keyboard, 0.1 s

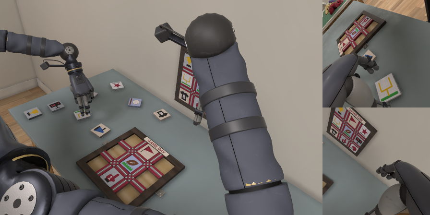R 137 344 444, 0 100 0, 64 0 77, 96, tips 15 -12 123, 21 106 124, 4 106 125, -13 107 122, -28 104 102. L -286 671 823, 0 100 -1, -55 1 83, 72, tips 15 -3 125, 24 -90 126, 6 -91 125, -10 -40 66, -22 -39 59. Camera 721, 4 62 78, 100 -7 0

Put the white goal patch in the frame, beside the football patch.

L> f1
